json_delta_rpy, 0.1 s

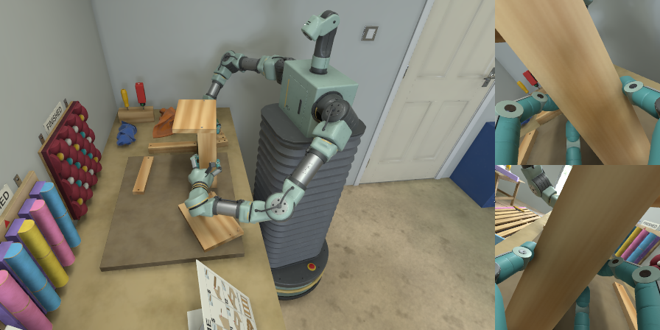R 426 -215 167, 22 98 0, 98 -22 0, 61, tips 0 -59 146, 19 20 143, -20 20 143. L 483 4 167, -27 -96 0, -96 27 0, 60, tips 0 60 146, 19 -19 143, -20 -19 143. Base. Camera 650 919 900, -29 -72 -63, -94 32 6

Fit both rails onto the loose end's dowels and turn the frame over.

{"right": {"position": {"x": 1.3, "y": 0.4, "z": 8.8}, "grip": 0.32}, "left": {"position": {"x": -0.1, "y": 0.7, "z": 7.8}, "grip": 0.32}}
